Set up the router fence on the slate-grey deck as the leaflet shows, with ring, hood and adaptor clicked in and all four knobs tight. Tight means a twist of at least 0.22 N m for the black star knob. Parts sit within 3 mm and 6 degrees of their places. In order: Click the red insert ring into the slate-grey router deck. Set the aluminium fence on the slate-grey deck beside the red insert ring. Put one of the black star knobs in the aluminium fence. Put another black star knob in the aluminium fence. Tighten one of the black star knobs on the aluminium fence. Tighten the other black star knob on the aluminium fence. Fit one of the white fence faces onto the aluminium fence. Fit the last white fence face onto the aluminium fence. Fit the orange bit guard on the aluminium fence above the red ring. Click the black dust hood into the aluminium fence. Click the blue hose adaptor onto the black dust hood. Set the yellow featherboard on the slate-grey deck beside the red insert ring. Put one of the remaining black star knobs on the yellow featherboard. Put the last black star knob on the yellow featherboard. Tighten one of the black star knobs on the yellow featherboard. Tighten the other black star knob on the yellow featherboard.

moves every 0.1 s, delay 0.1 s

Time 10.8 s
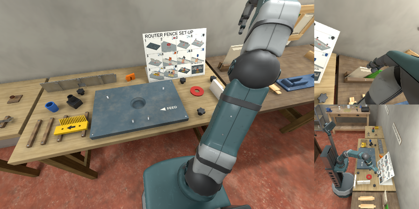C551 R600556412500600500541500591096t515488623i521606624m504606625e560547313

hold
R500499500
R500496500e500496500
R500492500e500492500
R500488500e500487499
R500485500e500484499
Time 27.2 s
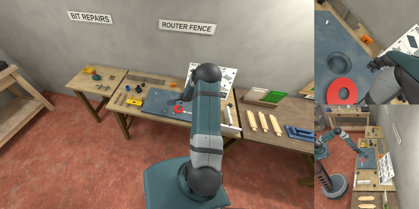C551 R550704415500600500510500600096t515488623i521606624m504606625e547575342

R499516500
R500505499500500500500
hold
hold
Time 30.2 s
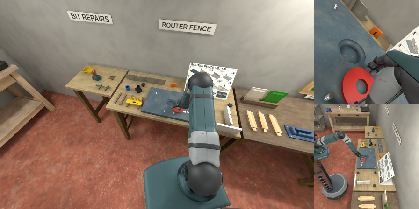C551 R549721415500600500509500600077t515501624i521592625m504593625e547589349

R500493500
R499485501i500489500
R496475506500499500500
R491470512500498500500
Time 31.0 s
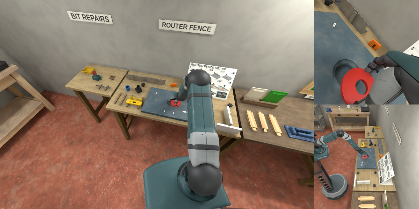C551 R541710427500600500503500600076t515501625i521591625m504593625e543584347

R482516523
R491519510501499500500
R498514502
hold
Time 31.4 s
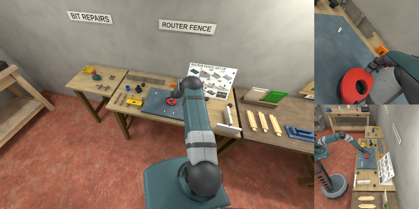C551 R534717435500600500499500600076t515501625i521591625m504593625e539595351

hold
hold
R500503499500501501500
R500506498500502501500
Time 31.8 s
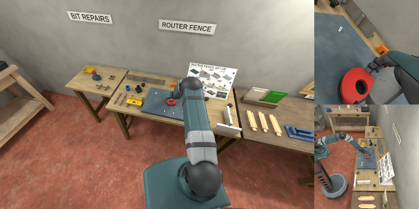C551 R534717435500600501499499600076t515501625i521591625m504593625e539596351

R501508498
R501507499
hold
hold
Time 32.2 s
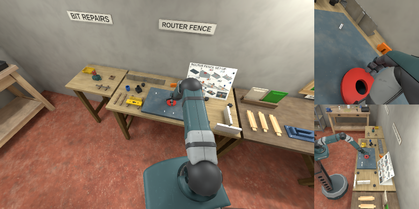C551 R535720435499600501501499600076t515501625i521591625m504593625e539598351

R500500500
hold
hold
hold
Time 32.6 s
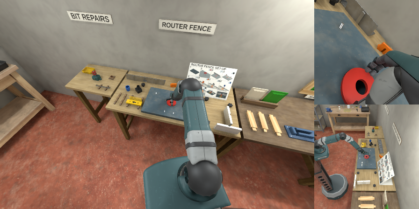C551 R535720435499600501501499600077t515500624i521591625m504593625e539598352

Rt500508500i500495500m500498500
Rt500499500i500499500m500499500
Rt500498500i500502500m500502500
Rt500496500i500504500m500505500
Rt500493500i500508501m500509500
Rt500494500i500509500m500507500
Rt500497500i500505500
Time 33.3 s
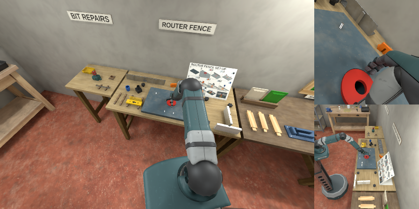C551 R535720435499600501501499600091t515493624i521599626m504599625e539598352

hold
hold
R499499501500498499500
R499498501t500511500i500491500m500488500
hold
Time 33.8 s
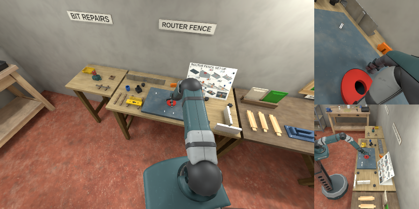C551 R535720435499600501500499600094t515492624i521601626m504601625e539598352

Rt500510500i500491499m500488500
Rt500509499i500492499m500495500
Rt500504500i500497500m500495500
Rt500504500i500495500
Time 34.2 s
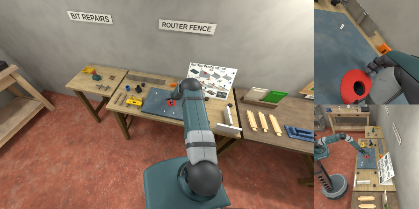C551 R534720435500600501499499600069t515505625i521589625m504588625e539598351

Rt500505500i500496500
Rt501520498i499487499m500494499
Rt500507500i500496500m500497500
Rt500496500i500502500m500501500
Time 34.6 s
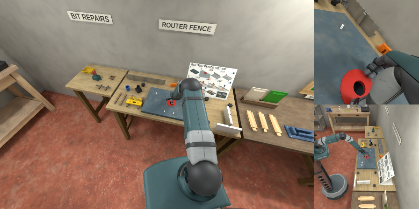C551 R534720435500600501499499600054t515514624i521582625m504584625e539598351

hold
Ri500504500m500502500
Rt500497500
hold
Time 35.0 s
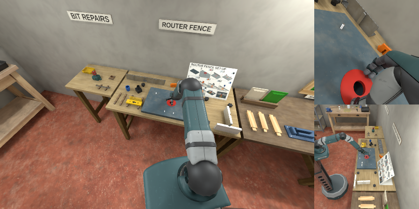C551 R534720435500600501499499600059t515510624i521584625m504584625e539598351

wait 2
R500503500
R500506500
R500508500
R500509500
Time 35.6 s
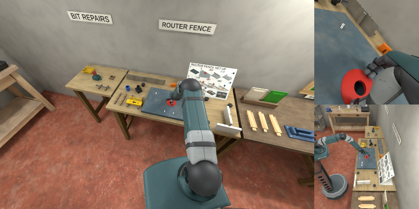C551 R534721435500600501499499600060t515509624i521584625m504584625e539599352

hold
R500509499m500502501
hold
Rt500502500
Rm500503501
R500511499
R500513499t501503501
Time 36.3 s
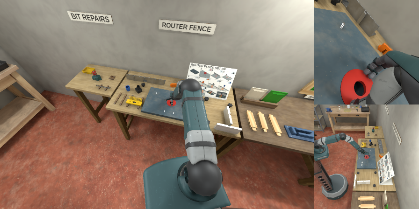C551 R534721436500600501499499600061t515508624i521584625m504583625e539600352

R500515498m499504502
R500517498
R499519498499500500500t500504500m499505502
R500520498
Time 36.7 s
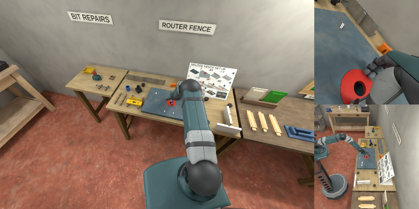C551 R535721437500600501499499600061t515508625i521584625m504583625e539600353

Rt501505500m500505502
R500520497m500506502
Rt501506500
Rt500507501
R499518498m499507503
R499509498t500507501
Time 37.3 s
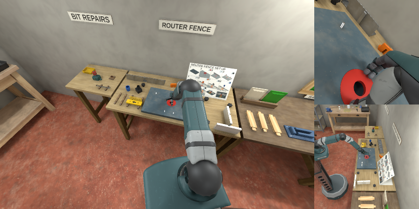C551 R535721437500600501499499600061t515507624i521584625m505583625e539601354

R499496498
R500477498498501501500t500506500
R500459498496504503500t500500499m499503500
R500453493491509506500t500496499m500497498
